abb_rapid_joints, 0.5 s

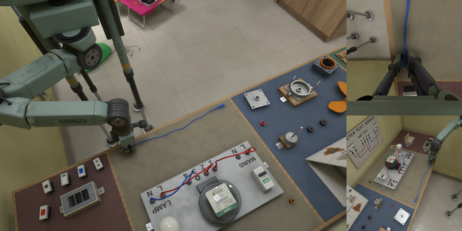R joints 54 105 -91 133 -82 84 -19, 573 58 19, 2 -8 -100, 99 12 1, 13. Torso joints 618. Base. Camera 958 147 836, -49 13 -86, 33 94 -4
MoveAbsJ [53.9,104.7,-91.5,132.8,-82.0,83.6,-19.0], vmax, fine, tool0;
g_MoveTo 12.8;
Set_torso [617.9];
Set_base [0.0,0.0,0.0];

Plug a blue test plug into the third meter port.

MoveAbsJ [56.5,104.9,-88.2,134.6,-82.5,81.6,-15.0], vmax, fine, tool0;
g_MoveTo 0.0;
Set_base [0.0,0.1,0.0];
